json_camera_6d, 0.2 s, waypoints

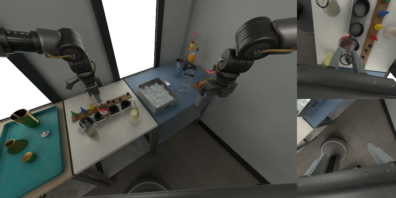R 288 15 513, 0 68 73, 99 -11 10, 110. L -272 -5 586, 0 68 73, -47 -65 60, 29. Base. Camera 668, 0 -68 -74
{"right": {"position": [0.288, 0.015, 0.513], "rotation": [-0.147, -0.727, 0.671, 0.989, -0.106, 0.102], "gripper": 0.110}, "left": {"position": [-0.272, -0.005, 0.586], "rotation": [-0.884, 0.343, -0.317, -0.467, -0.648, 0.601], "gripper": 0.029}, "base": [0.000, 0.000, 0.000]}

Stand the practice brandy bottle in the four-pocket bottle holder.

{"right": {"position": [0.289, 0.015, 0.512], "rotation": [-0.147, -0.727, 0.671, 0.989, -0.106, 0.102], "gripper": 0.110}, "left": {"position": [-0.312, -0.016, 0.594], "rotation": [-0.576, 0.601, -0.554, -0.817, -0.421, 0.393], "gripper": 0.000}, "base": [0.000, 0.000, 0.000]}
